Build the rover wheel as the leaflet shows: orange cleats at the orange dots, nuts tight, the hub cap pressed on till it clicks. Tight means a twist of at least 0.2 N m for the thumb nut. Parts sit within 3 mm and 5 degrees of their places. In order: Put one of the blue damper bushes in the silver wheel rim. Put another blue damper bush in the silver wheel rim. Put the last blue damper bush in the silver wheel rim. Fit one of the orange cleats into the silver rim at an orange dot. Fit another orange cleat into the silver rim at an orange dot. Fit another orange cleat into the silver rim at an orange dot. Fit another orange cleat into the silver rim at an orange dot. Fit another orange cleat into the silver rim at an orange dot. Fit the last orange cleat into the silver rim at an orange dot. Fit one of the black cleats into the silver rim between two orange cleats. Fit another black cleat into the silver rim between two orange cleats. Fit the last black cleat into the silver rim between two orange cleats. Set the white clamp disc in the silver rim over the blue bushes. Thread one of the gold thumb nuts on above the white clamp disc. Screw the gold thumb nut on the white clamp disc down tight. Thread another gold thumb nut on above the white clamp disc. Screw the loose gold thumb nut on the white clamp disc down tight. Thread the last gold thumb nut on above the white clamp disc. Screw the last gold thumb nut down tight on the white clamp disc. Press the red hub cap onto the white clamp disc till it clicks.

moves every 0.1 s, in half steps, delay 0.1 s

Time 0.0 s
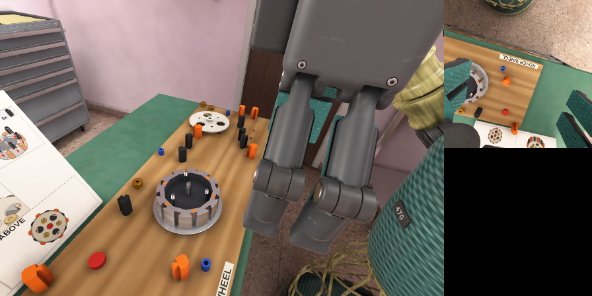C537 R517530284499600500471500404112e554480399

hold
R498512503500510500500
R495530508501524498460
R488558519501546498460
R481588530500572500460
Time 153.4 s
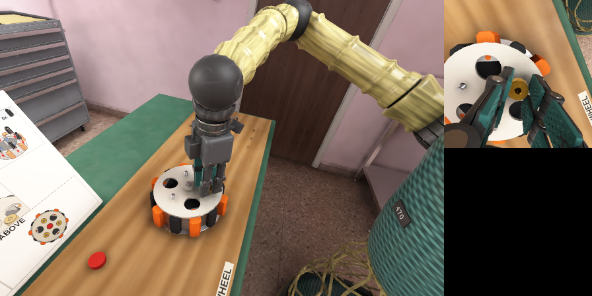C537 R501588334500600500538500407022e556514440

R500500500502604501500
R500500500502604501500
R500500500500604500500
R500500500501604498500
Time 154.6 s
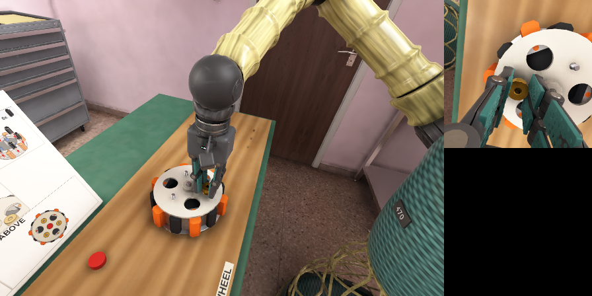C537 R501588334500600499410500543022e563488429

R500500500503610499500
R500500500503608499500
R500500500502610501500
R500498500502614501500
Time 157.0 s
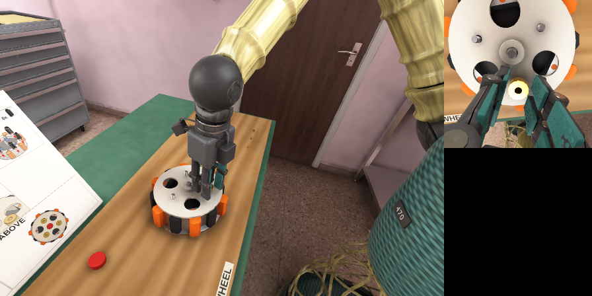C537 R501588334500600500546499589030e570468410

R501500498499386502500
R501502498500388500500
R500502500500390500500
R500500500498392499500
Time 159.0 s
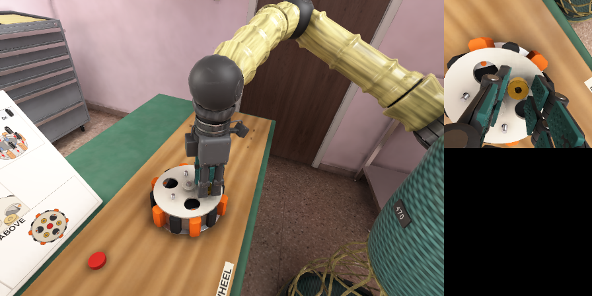C537 R501588334500600500543500410023e556515440

hold
hold
hold
R500500500500544500500
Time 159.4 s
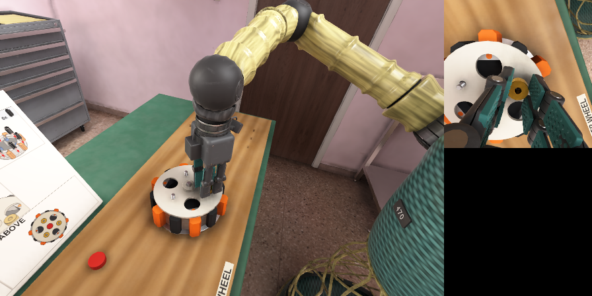C537 R501588334500600500550500413022e556515440

R500500500500588500500
R500500500500604500500
R500500500501606498500
R500500500503604499500
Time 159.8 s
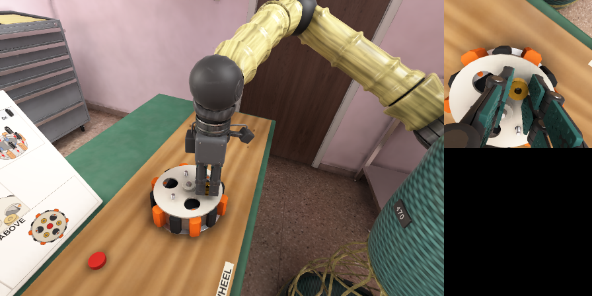C537 R501588334500600499489499401022e557511439

R500500500503604499500
R500500500502604501500e507468485
R500500500502604501500
R500500500500604500500
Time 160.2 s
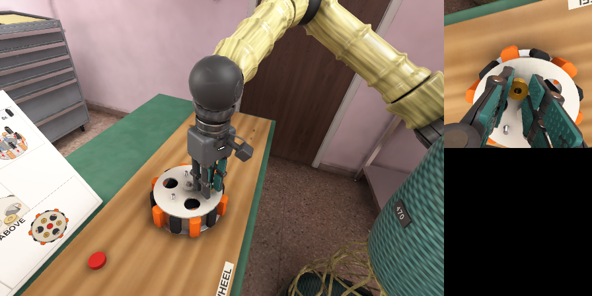C537 R501588334500600500421500438022e559503436

R500500500500604500500
R500500500503604499500
R500500500503604499500
R500500500502606501500
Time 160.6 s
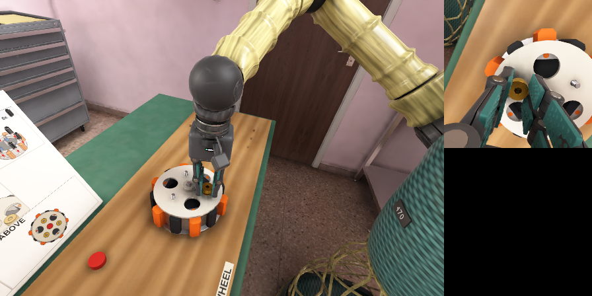C537 R501588334500600500401500513022e561494432

R500500500500606500500
R500500500500608500500
R500500500503608499500
R500500500503608499500
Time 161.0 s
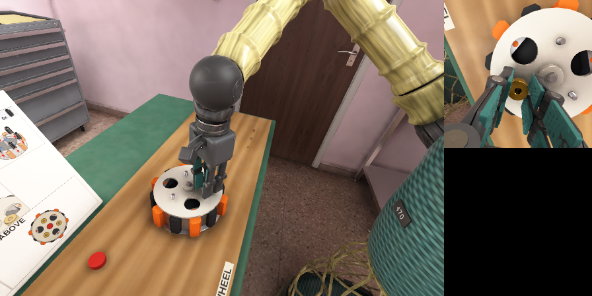C537 R501589334500600499442501582022e564484426

R500500500503610499500e520440446
R500500500502614501500
R500500500503616499500
R500500500503614499500
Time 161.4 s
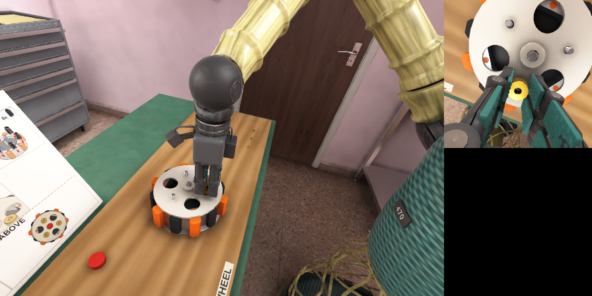C537 R501589334500600499524501597022e568472416

R500500500503614499500
R500500500503616499500e525440412
R500498500503614499500
R500498500506614499510
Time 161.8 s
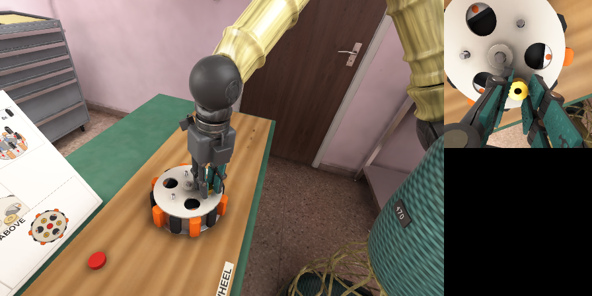C537 R501589334500600498590501544022e573460400

R500498500503584499508
R500498500503536499500
R500500500502508501500
hold
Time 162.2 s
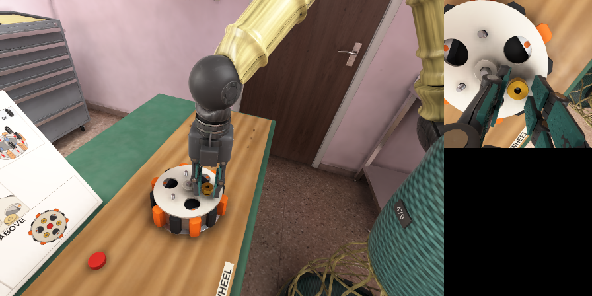C537 R500589334500600500600500496030e577453386

hold
hold
hold
R500500500501452498500
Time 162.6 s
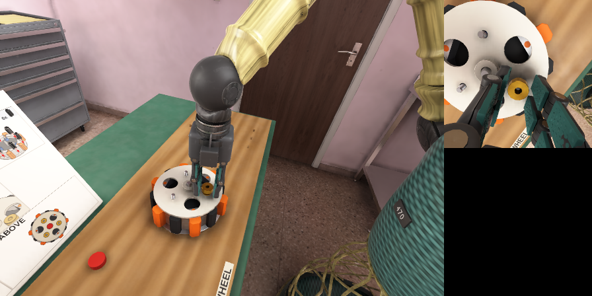C537 R501589334500600500600500496030e577453386

R501500498500404500500
R499500502498390499500e477546585
R501500503498388499500
R501500498500388500500
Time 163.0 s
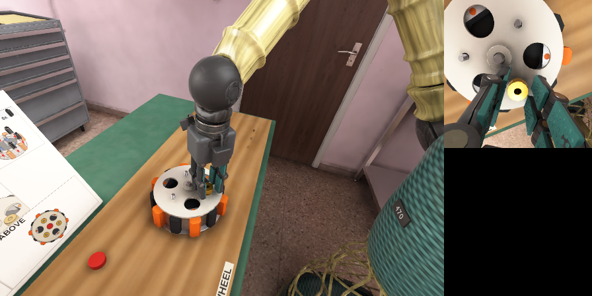C537 R501589335500600500580500560030e573460399

R500500500500388500500
R500500500498390499500e478554562
R498500499498390499500
R499500497499388502500
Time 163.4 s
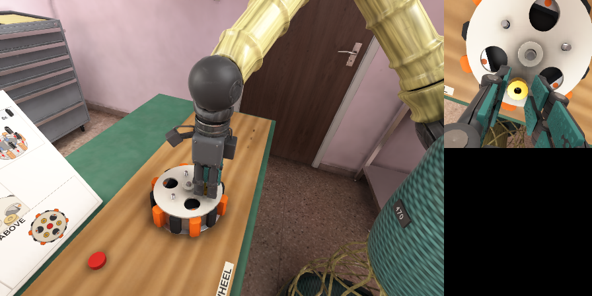C537 R501588334500600500508500600030e568472414

R500502500499388502500
R502502501498390499500
R500502500498394499500
R501500498500394500500
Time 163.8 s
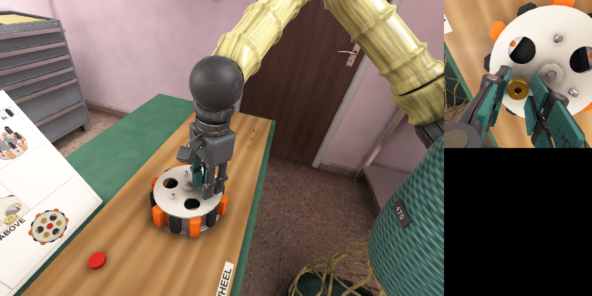C537 R500589334500600500424500564030e563487428

R501500498500394500500
R501500498500394500500
R500502500500394500500
R500500500500394500500
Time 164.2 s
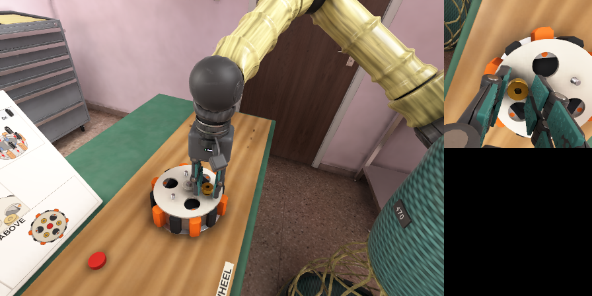C537 R501588334500600500400500499030e561495432

R500500500500394500500
R498500499498394499500
R500502500498396499500
R500502500500398500500
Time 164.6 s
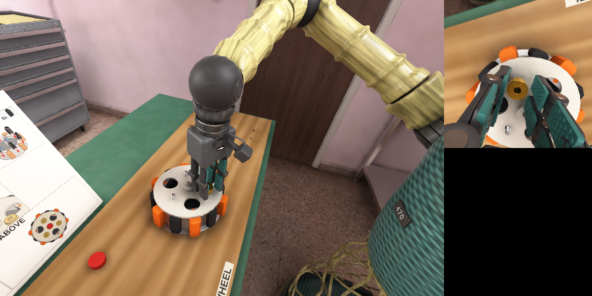C537 R500589334500600500440500420030e558506438

R501500498500400500500
R501500498500400500500
R500500500500398500500
R500500500500406500470
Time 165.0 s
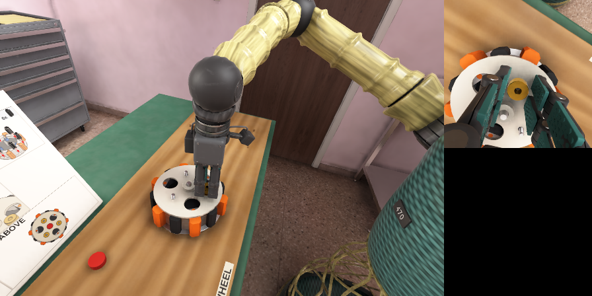C537 R501589334500600500503500400030e557512439

R501500498500442500500
R499500497500480500500
hold
hold
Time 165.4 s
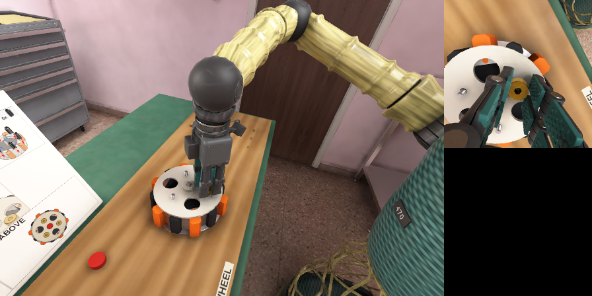C537 R501589334500600500538500408023e556516440

hold
R500498500500544500500
R500500500500588500500
R500500500502602501500
R500500500502602501500
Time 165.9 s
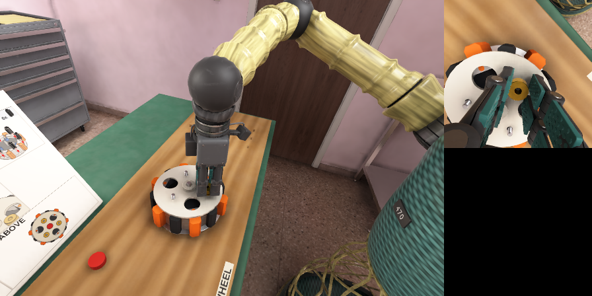C537 R501589334500600500506500400023e557513440

R500500500502602501500
R500500500502602501500
R500500500501602498500
R500500500501602498500
